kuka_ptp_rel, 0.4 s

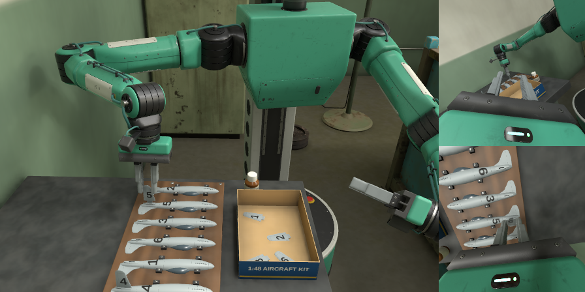R joints 73 83 -71 118 81 -87 -135, 485 -465 65, 15 -6 -99, -18 -98 3, 20. L joints 68 4 -58 38 -27 101 -126, 659 -51 154, -61 -77 17, -69 41 -60, 39. Torso joints 491. Camera 1199 -401 589, -85 12 -51, 15 99 0

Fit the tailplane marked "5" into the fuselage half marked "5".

R: PTP_REL {A1 -0.51, A2 0.08, A3 -0.28, A4 -0.04, A5 -0.39, A6 0.70, A7 -0.03}
R: GRIP(18.3)
